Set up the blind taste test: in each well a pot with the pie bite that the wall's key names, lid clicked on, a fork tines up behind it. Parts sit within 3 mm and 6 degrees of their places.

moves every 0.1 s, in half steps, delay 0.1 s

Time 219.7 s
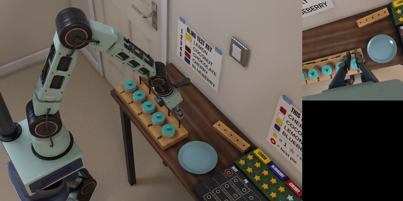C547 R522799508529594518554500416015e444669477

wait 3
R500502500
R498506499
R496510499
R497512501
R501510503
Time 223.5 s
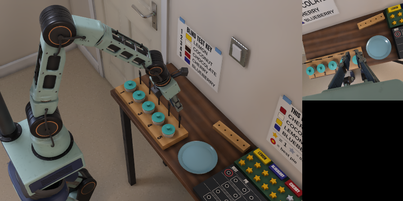C547 R518786511528594518554500416024e433665476

R460502573
R455504581497500501500
R454504583499500504500
R454508583499500504500
R454512583499500504500
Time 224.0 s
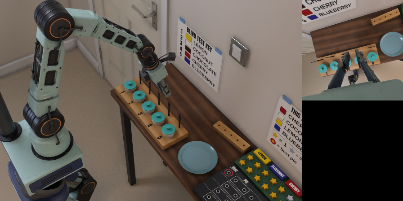C547 R506787532527595516554499416024e430666483

R452516585499500504500
R454518583e495512549
R457522576499500502500
R462524567497500501500
R474522548
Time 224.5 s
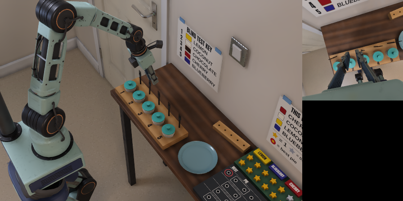C547 R495793553525596513553498416024e429669496

R484516532
R493510514
hold
R500500500501500503500
hold
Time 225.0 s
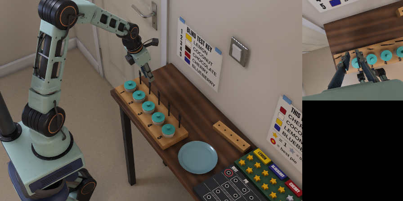C547 R492795558524596513553498415024e430671499

hold
hold
R499500497
R500502496501498503500
R501508496
R501516498
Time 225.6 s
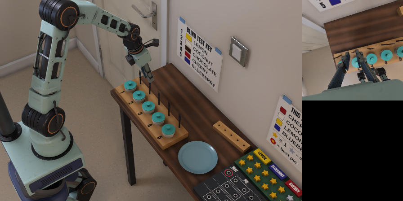C547 R493796557523596514554499416024e431671499

R500524500
R500530500
R500532500
R500528500
R500520500
